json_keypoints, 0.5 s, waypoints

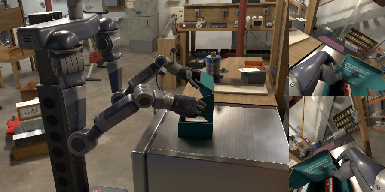R 563 -113 1002, 38 82 -43, 91 -42 0, 10, tips 15 29 124, 15 64 125, 6 43 72, -10 41 66, -21 40 59. L 554 107 1001, 43 -79 -43, -87 -48 1, 11, tips 15 -28 124, 15 -64 125, 7 -44 73, -10 -41 66, -22 -39 59. Base. Camera 630 -1154 1438, -25 90 -36, 97 25 -5
{"right": {"points": [517.7, -211.9, 1053.3, 549.2, -107.1, 1001.9, 576.3, -119.5, 1001.8], "thumb": [14.9, 28.7, 124.0], "index": [15.1, 64.4, 125.0], "middle": [6.4, 42.8, 72.3], "ring": [-10.3, 40.5, 66.0], "little": [-21.4, 39.6, 58.9]}, "left": {"points": [501.9, 202.0, 1052.9, 540.6, 99.7, 1001.3, 567.4, 114.6, 1001.1], "thumb": [15.3, -28.4, 124.3], "index": [15.1, -64.5, 124.9], "middle": [6.5, -43.6, 73.4], "ring": [-9.8, -40.8, 65.6], "little": [-21.6, -39.0, 59.4]}, "base": [0.0, 0.0, 0.000]}

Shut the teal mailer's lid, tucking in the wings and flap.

{"right": {"points": [558.5, -241.4, 1053.5, 558.9, -131.8, 1002.5, 588.2, -135.9, 1002.6], "thumb": [14.8, 28.9, 124.0], "index": [15.2, 64.1, 125.0], "middle": [6.4, 43.7, 74.3], "ring": [-10.3, 40.6, 66.2], "little": [-21.5, 38.6, 59.8]}, "left": {"points": [540.4, 233.8, 1053.1, 548.3, 124.1, 1002.6, 577.9, 130.5, 1002.5], "thumb": [15.3, -28.6, 124.2], "index": [15.3, -64.0, 125.1], "middle": [5.7, -43.8, 74.5], "ring": [-9.9, -40.0, 65.8], "little": [-21.5, -39.1, 59.4]}}
